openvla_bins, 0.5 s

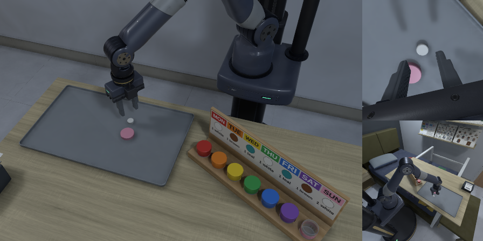R -171 -39 1128, 1 68 73, 79 -45 41, 40. Base. Camera 871, -1 -68 -74

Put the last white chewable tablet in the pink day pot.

128 130 129 128 128 128 93 128 128 128
